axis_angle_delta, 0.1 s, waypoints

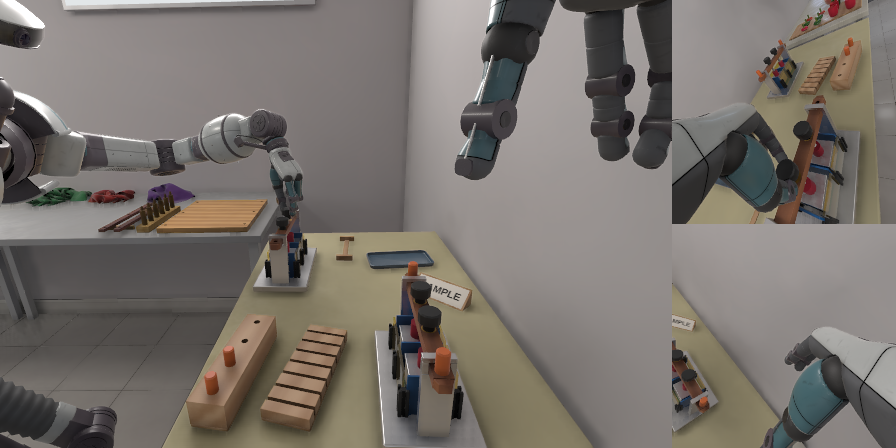R 679 -611 431, 0 0 -100, 100 0 0, 119, tips 21 -14 152, 30 130 154, 6 130 155. L 678 176 176, 1 0 -100, -29 96 0, 15, tips 22 -33 153, 23 -82 154, 9 -55 79. Base. Camera 446 -784 461, 35 88 -32, 93 -37 -2

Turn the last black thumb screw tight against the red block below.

right position: 0.0 0.0 0.0; rotation: 0.86 -0.50 0.08 0.1; thumb: 0.0 0.0 0.0; index: 0.0 0.0 0.0; middle: 0.0 0.0 0.0
left position: -0.1 -0.2 0.0; rotation: 0.00 0.01 -1.00 37.3; gripper: 0.0; thumb: 0.1 -1.1 -0.3; index: 0.1 1.1 -0.2; middle: 0.0 -0.1 -0.1
base: 0.0 0.0 0.0
